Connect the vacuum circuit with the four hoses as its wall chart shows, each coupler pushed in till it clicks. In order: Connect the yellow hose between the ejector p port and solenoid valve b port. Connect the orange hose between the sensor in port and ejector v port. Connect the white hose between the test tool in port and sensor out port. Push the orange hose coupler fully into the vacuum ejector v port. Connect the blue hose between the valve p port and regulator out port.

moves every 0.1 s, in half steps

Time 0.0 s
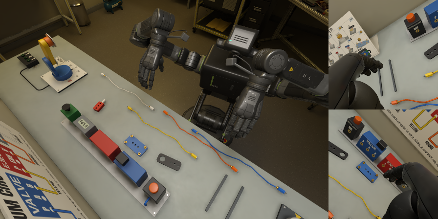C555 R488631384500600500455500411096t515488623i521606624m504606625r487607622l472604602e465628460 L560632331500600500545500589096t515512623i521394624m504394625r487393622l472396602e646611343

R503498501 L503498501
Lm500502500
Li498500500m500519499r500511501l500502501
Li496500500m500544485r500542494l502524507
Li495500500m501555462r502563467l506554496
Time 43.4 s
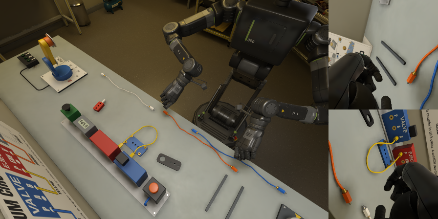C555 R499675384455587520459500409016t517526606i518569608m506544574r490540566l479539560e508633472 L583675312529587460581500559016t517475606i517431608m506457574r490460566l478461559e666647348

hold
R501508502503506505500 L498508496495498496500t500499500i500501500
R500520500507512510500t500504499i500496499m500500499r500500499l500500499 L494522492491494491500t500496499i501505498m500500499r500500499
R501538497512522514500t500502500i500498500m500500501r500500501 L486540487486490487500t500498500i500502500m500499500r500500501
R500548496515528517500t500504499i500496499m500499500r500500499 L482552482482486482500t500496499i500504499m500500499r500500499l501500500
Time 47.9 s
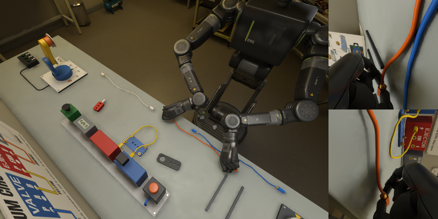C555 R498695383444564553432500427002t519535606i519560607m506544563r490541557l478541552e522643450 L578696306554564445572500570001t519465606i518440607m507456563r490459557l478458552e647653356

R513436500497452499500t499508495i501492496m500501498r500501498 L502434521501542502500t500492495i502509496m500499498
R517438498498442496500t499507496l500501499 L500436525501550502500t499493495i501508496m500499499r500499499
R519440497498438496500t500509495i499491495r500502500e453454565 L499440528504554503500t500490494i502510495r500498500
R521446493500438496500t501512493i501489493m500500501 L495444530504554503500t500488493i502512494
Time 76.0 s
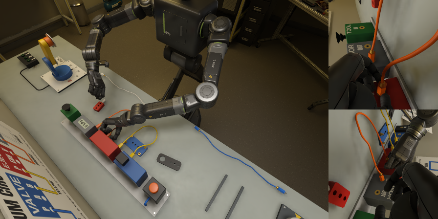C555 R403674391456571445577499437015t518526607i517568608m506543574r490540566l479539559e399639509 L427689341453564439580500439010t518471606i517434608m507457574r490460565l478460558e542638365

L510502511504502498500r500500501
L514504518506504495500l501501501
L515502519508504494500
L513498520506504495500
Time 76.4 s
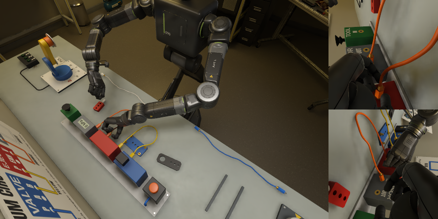C555 R403674391456571445577499437015t518526607i517568608m506543574r490540566l479539559e399639509 L429690344454567442578500438010t518471606i517434608m507457574r490460566l479461559e543637364

L513496516505502497500
L509496513504502498500
hold
hold
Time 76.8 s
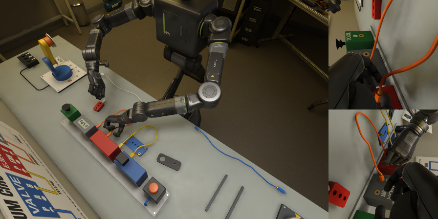C555 R403674391456571445577499437015t518526607i517568608m506543574r490540566l479539559e399639509 L430690346455569444578500437010t518471606i517434608m507457574r490460566l479461560e545637364

hold
Lt500496500i501505500
Lt500495500
Li501505500
Li500505500
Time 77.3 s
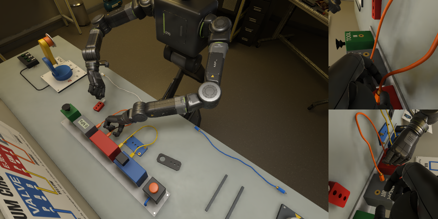C555 R403674391456571445577499437015t518526607i517568608m506543574r490540566l479539559e399639509 L430690346455569444578500437004t518467606i518439608m507457574r490460566l479461560e545637364

Li500505500
Lt500499500i501505500
Lt500498500i501505500
L503498501t500497500i501505500
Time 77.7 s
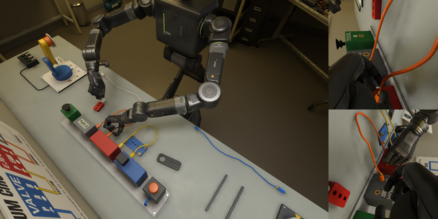C555 R403674391456571445577499437015t518526607i517568608m506543574r490540566l479539559e399639509 L430690346455569444578500437000t518465606i519445608m507457574r490460566l479461560e544637364

Lt500497500i500505499
Lt500497500i501505499
Lt500501500i501506498
Lt500497498i500504497r500500499
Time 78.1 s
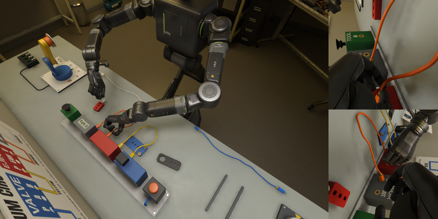C555 R403674391456571445577499437015t518526607i517568608m506543574r490540566l479539559e399639509 L430690346455569444578500437000t518464607i520448609m507457574r490460566l479461560e544637364

Lt500495497i500505496m500500497r500500497l500500498
Li501505497
Lm500500497r500500497l501500497
Lm500500497r500500497
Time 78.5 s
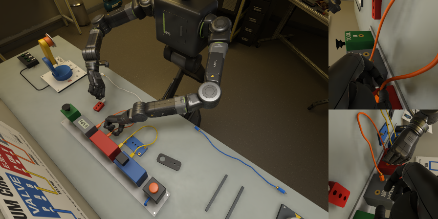C555 R403674391456571445577499437015t518526607i517568608m506543574r490540566l479539559e399639509 L430690346455569444578500437000t518463606i520448608m507457571r490460563l479461557e545637364

L502496499m500500497r500500497l501499498
L498494496m500500497l500499498
L496494493r500499498
L497494490
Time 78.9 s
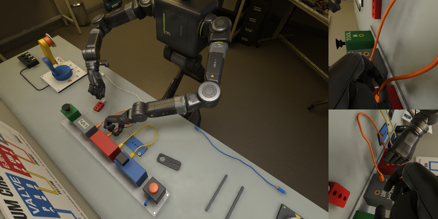C555 R403674392456571445577499437015t518526607i517568608m506543574r490540566l479539559e399639509 L430690346455570444578500437000t518463606i520448608m507457567r490460560l479460555e544637364

L495494487r500499499
L494494485t500495498i500505497
L493494483t500494498i500506497
L492492480i501506497r500499499
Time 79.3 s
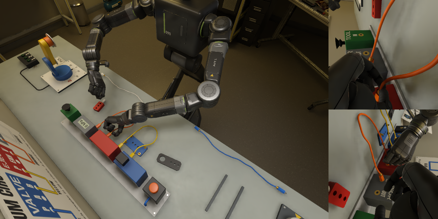C555 R403674392456571445577499437015t518526607i517568608m506543574r490540566l479539559e399639508 L430690345455570445577500437000t518463605i519449606m507457567r490459560l479460555e543636364

L491492478t500493498i501507497l500500499
L490492476m500499499
L490490476t499492498i501508498l500499499
L490490476
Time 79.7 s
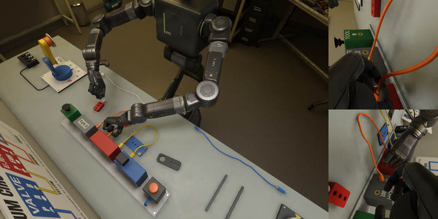C555 R403674392456571445577499437015t518526607i517568608m506543574r490540566l479539559e399639508 L429691344455570445577500436000t520461604i521451605m507456566r490458559l478459553e542637365

Lt499492497i501507498m500500499r500499499l500499499
L492488480
Lt499492496i500508496m500500498r500499498
Lt499491496l500500499
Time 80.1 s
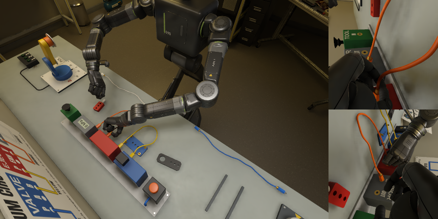C555 R403674392456571445577499437015t518526607i517568608m506543574r490540566l479539559e399639508 L429691344455570445577500436000t520461604i520451605m507456565r490457558l478459553e542637365

Li502509496m500499498
Lr499500499l500500499
hold
L492482475t500490495
L491482473
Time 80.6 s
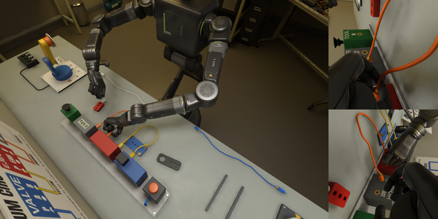C555 R403674392456571445577499437015t518526607i517568608m506543574r490540566l479539559e399639508 L429691344455570445577500436000t520461605i520451605m507455563r490457556l478459552e542637365

L490482472
L489482470
Lr500499499
hold
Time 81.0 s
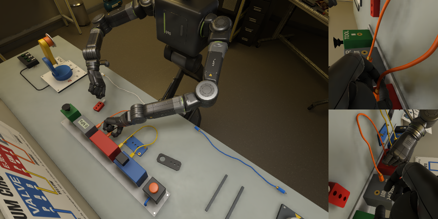C555 R403674392456571445577499437015t518526607i517568608m506543574r490540566l479539559e399639508 L429691344455570445577500436000t520461604i520451605m507455563r490457556l478459551e541637365

Lm500500499
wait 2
L493488479
L498494488
L502500499
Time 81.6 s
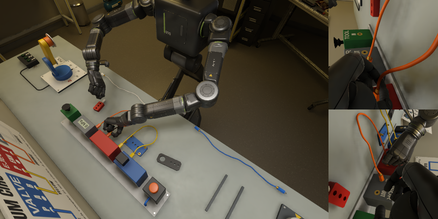C555 R403674392456571445577499437015t518526607i517568608m506543574r490540566l479539559e399639508 L429691344454570444577500436000t520461605i520451606m507455562r490457556l478459551e542637365

L505504506i502509495
L506506508
L505502509t500489494i502509494l501499499
hold
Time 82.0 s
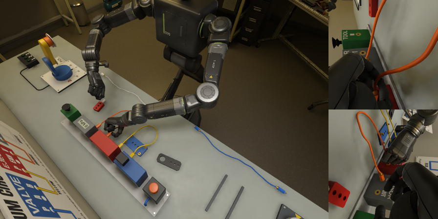C555 R403675391456571445577499437015t518526607i517568608m506543574r490540566l479539559e399639508 L429693345455569444578500437000t519461605i520451606m507455562r490457556l478458551e543638365

Li502510494
Li502508494
Lt500490495i502508495m500500501l500501501
Lt499496498i500501498m500500502r500501502
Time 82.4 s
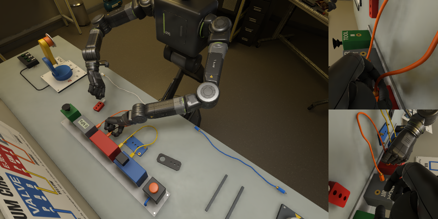C555 R403674391456571445577499437015t518526607i517568608m506543574r490540566l479539559e399639509 L429692345455569444578500437000t519461606i520451606m507455563r490457556l478458551e543638365

Lt498506500i498489501m500501507r500501505l501502505
L503498501t498511502i498484501r500503509l501502505
Lt499511503
Lt500506501m499500502
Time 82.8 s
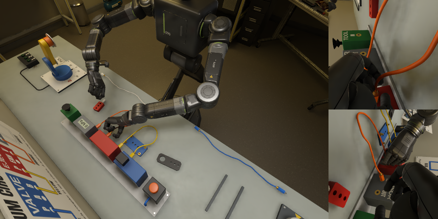C555 R403674391456571445577499437015t518526607i517568608m506543574r490540566l479539559e399639509 L429692345455569444578500437010t517471608i518436607m507456569r490460564l479461556e543638365

Lt500502499m499501505r500500502l500500502
Lt500500499
hold
Lm500499502l500500502
L500496500m500499502
Ll501500501
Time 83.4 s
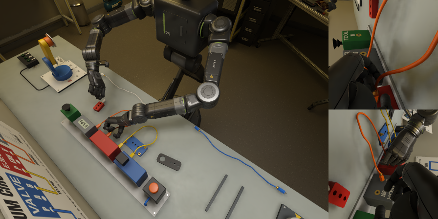C555 R403674391456571445577499437015t518526607i517568608m506543574r490540566l479539559e399639509 L429692345455569444578500437010t518471607i518435608m506457573r490460566l478461559e543638365

L499494498m500499502
L501494497
L500492496498500501500
L500490496496500502500
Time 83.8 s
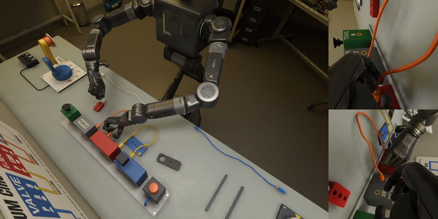C555 R403674391456571445577499437015t518526607i517568608m506543574r490540566l479539559e399639509 L429692345455569444578500437011t518471607i518434608m506456575r490460566l479461559e543637365

L500488496m500500499
L500488496497500504500
L500488496
L501492497
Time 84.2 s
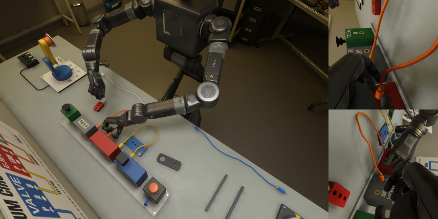C555 R403674391456571445577499437015t518526607i517568608m506543574r490540566l479539559e399639509 L428690343453568443578500437011t518471607i518435608m506456574r490460566l479461559e543637364

L499494498
hold
hold
hold
Lt500496500i500504500
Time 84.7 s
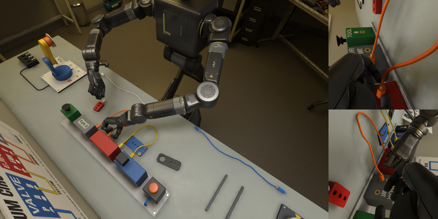C555 R403674391456571445577499437015t518526607i517568608m506543574r490540566l479539559e399639509 L428689343453567443578500437011t518471607i518435608m506456574r490460566l479461559e543637364

Lt500495500i500505500
hold
Li501505500
Lt500499500i501505500
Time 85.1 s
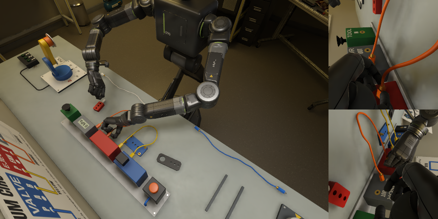C555 R403674391456571445577499437015t518526607i517568608m506543574r490540566l479539559e399639509 L428689343453567443578500437003t517467607i518440608m506456574r490460566l479461559e543637364

Li500501500
Lt501496497i501505497m500500499r500500499
Lt502487492i503513491m500500497r500500497l500500498
Lt503479486i505520485
L504498503i502520485m500500497r500500497l501500497
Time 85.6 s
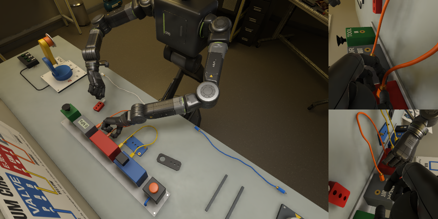C555 R403674391456571445577499437015t518526607i517568608m506543574r490540566l479539559e399639509 L428689343453568443578500437001t518465605i524442607m506456571r490460564l479460558e543637364

Lt503478487i499521486m500500497r500500497
L501494502498500501500t505481489i502520488m500500497l501499498
Lt505485492i503516491m500500497r500500497l500500498
Lm500500497l500500498
